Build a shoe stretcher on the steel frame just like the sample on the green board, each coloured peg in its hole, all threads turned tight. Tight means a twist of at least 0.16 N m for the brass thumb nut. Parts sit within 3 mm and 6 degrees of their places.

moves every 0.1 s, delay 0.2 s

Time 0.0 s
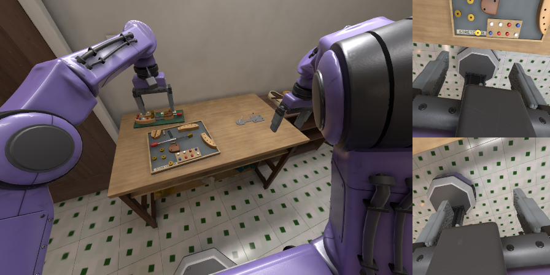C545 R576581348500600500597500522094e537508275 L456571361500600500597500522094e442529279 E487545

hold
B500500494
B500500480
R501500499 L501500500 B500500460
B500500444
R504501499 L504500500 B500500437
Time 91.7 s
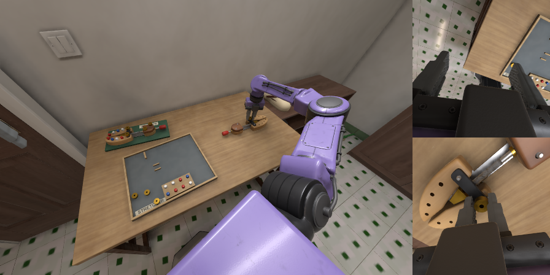C549 R568634408500600500404500529021e590562329 L368569301500600500578500562094e411518228 E461549

R500499500501577500500
R500499500501577500500
R500499500500577500500
R500499500500577500500e496491501
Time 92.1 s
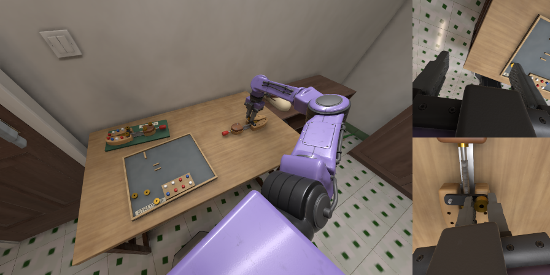C549 R568634408500600500460500592021e590560329 L368569301500600500578500562094e411518228 E461549

R500499500500577500500
R500499500500577500500
R500499500500577500500
R500499500500577500500e491485502
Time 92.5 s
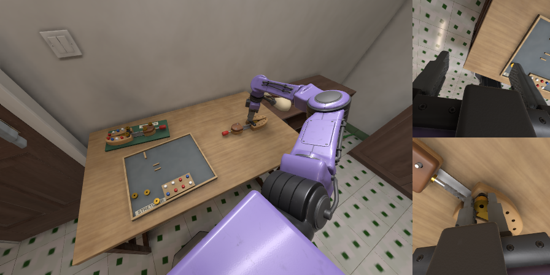C549 R568634408500600500545500590021e588557330 L368569301500600500578500562094e411518229 E461549

R500499500500577500500
R500499500500577500500
R500499500500577500500e486483503
R500499500500577500500
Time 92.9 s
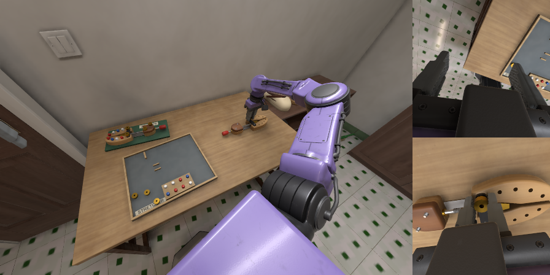C549 R568634408500600500597500524021e584551331 L368569301500600500578500562094e411518229 E461549

R500499500500577500500
R500499500500578500500e481483504
R500499500500578500500
R500499500500577500500
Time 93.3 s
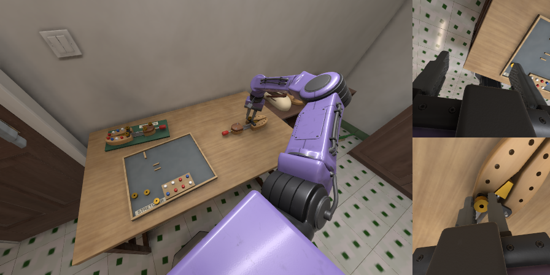C549 R568634408500600500580500441021e579545332 L368569301500600500578500562094e411518229 E461549

R500499500500577500500e478486504
R500499500500573500500
R500499500500553500500
R500499500500529500500
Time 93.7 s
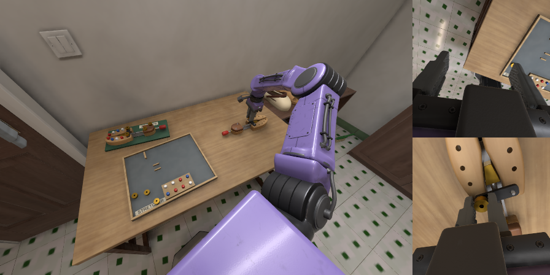C549 R568634408500600500506500400021e572541334 L368569301500600500578500562094e411518229 E461549

hold
hold
hold
hold
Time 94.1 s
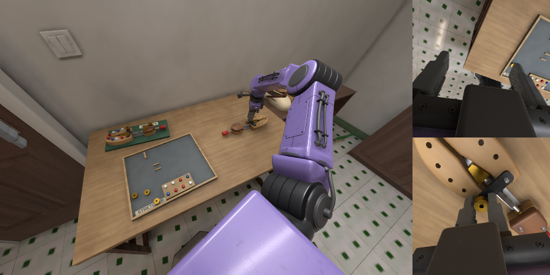C549 R568634408500600500481500402021e569540334 L368569301500600500578500562094e411518228 E461549

hold
hold
R499498500
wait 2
R500498500500500500510
R500498500500500500507
hold
R500500499
R500501499500487500500
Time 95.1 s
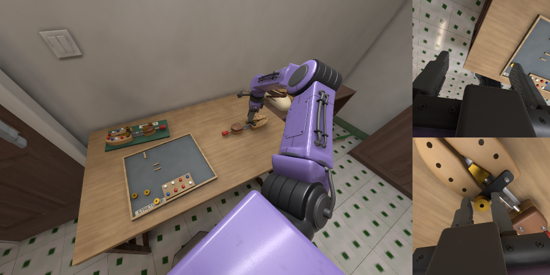C549 R568634409500600500481500402028e569540334 L368569301500600500578500562094e411518229 E461549

R500501499500464499500e513506498
R500500499500442500500
R500500499500429500500
R500500500500424500500
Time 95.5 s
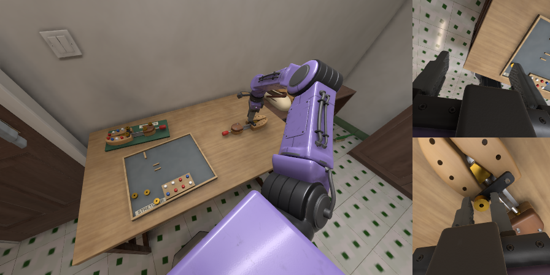C549 R568634408500600500502500400028e573541333 L368569301500600500578500562094e411518228 E461549

R500500500500423500500e521516496
R500500500500423500500
R500499500500423500500e521519496
R501500500500423500500
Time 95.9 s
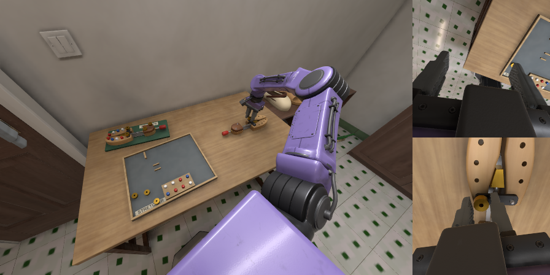C549 R567634408500600500576500435028e579546332 L368569301500600500578500562094e411518229 E461549

R500500500500423500500
R501500500500423500500e514519497
R500500500500423500500
R500500500500423500500
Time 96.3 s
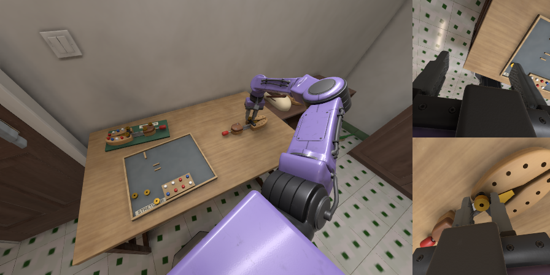C549 R567634408500600500599500517028e585552331 L368569301500600500578500562094e411518229 E461549

R500500500501423500500
R500500500501423500500e509516498
R500500500500423500500
R500500500500423499500
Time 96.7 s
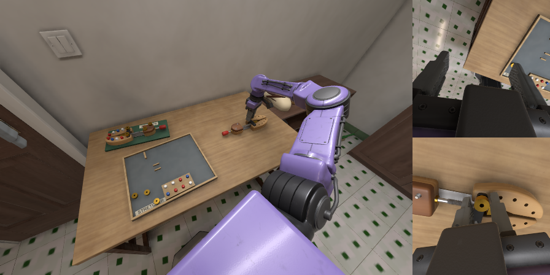C549 R568634408500600500550500586028e588557330 L368569301500600500578500562094e411518229 E461549

R500500500500423499500
R500500500500423500500
R500500499500423500500
R500500499500423500500
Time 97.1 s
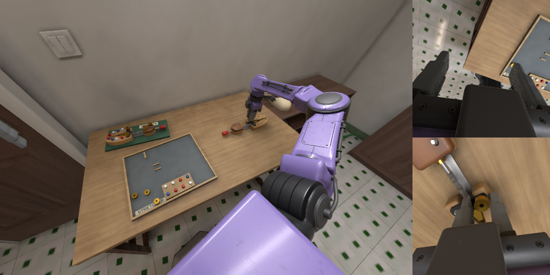C549 R567634408500600500466500594028e589560330 L368569301500600500578500562094e411518229 E461549

R500500500500423500500
R500500500500423500500
R500500500500423500500
R500500500500436500500
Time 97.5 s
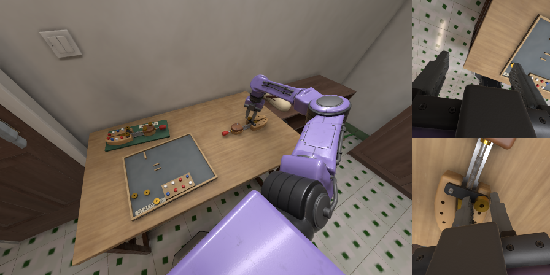C549 R567634408500600500406500535028e590562329 L368569301500600500578500562094e411518229 E461549

R500499500500459501500
hold
hold
hold
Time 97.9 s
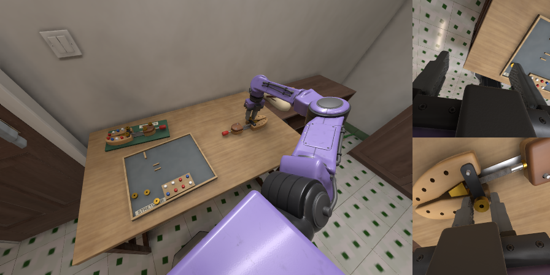C549 R568634408500600500405500469028e591563329 L368569301500600500578500562094e411518229 E461549

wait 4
R500501500
hold
hold
hold
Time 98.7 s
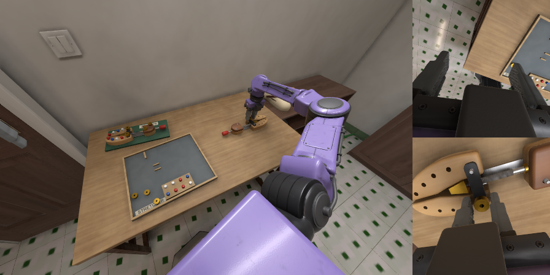C549 R568634408500600500405500468028e590563329 L368569301500600500578500562094e411518229 E461549

hold
R500500499500500500471
hold
hold
hold
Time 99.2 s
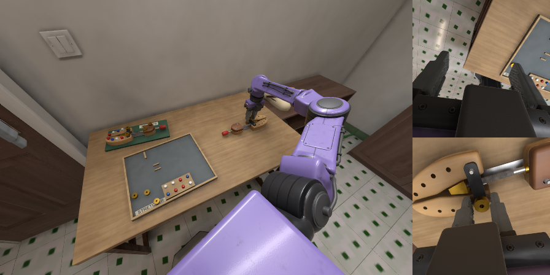C549 R568634408500600500405500468022e591563329 L368569301500600500578500562094e411518229 E461549

R500500499500513500500
R500500500500536499500e500502500
R500500500500558499500
R500500500500572500500
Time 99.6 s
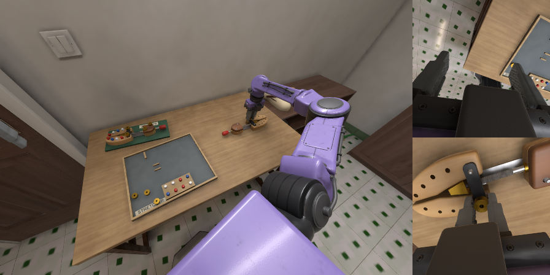C549 R568634408500600500402500479022e591563329 L368569301500600500578500562094e411518228 E461549

R500500500500576500500
R500500500500577500500
R500500500500577500500
R500500499500577500500
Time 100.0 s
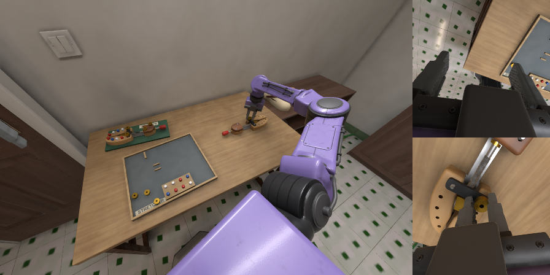C549 R568634408500600500418500558022e590562329 L368569301500600500578500562094e411518229 E461549

R500500499500577500500
R500500499500577500500
R500500499500577500500
R500500499500578500500
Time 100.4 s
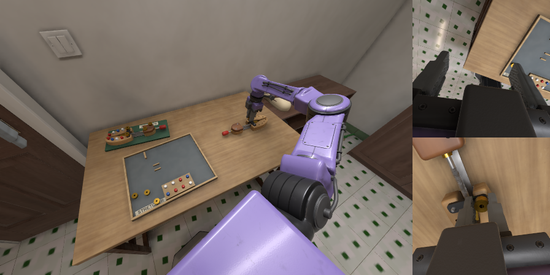C549 R568634408500600500491500600022e589559329 L368569301500600500578500562094e411518228 E461549

R500500499500578500500e493488503
R500500499500578500500
R500500499500577500500
R500500499500577500500e489484503
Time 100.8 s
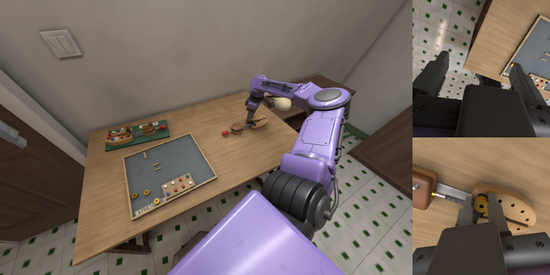C549 R568634408500600500571500570022e587555330 L368569301500600500578500562094e411518229 E461549

R500500499500577500500
R500500500500577500500
R500500500500577500500e484483504
R500500500500577500500
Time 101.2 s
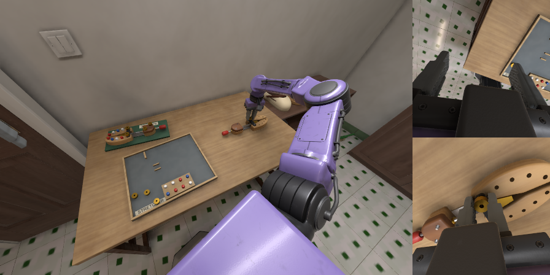C549 R568634408500600500600500491022e583549331 L368569301500600500578500562094e411518229 E461549

R499500500500577500500
R499500500500577500500e479484504
R499500500500577500500
R499500500500577500500
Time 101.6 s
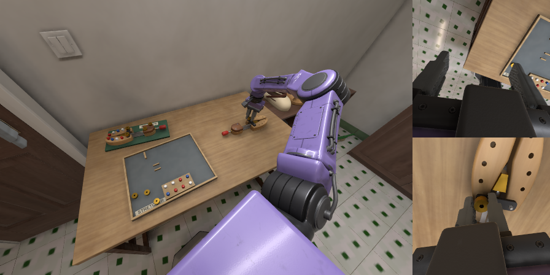C549 R568635408500600500557500418022e577544333 L368569301500600500578500562094e411518229 E461549

R499499500500564500500e482490503
R499499500500541500500
hold
hold
